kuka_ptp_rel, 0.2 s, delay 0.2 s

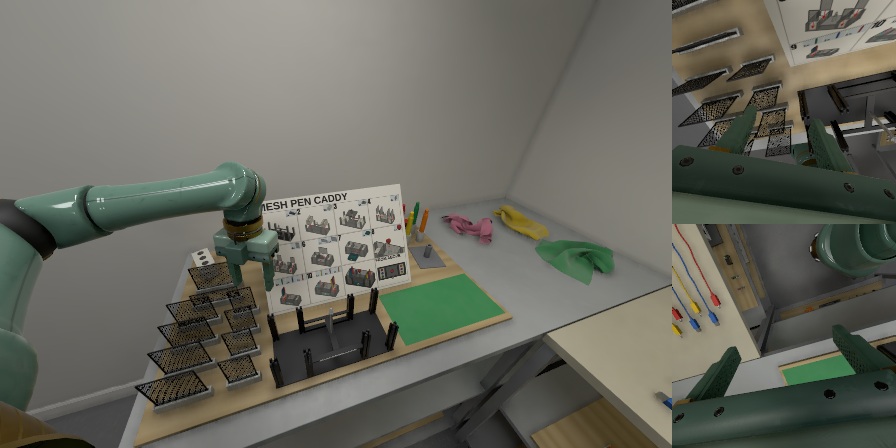R joints 125 64 -103 109 147 -121 52, 431 -327 278, -1 0 -100, -57 82 0, 110. L joints 97 70 -88 118 137 -119 -79, 383 329 175, -14 -2 -99, 21 -98 -1, 63. Torso joints 333. Base. Camera 150 35 548, 76 33 -56, 39 -92 0

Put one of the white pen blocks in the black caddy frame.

L: PTP_REL {A1 -1.66, A2 3.27, A3 0.76, A4 -5.73, A5 -2.67, A6 1.79, A7 -2.47}
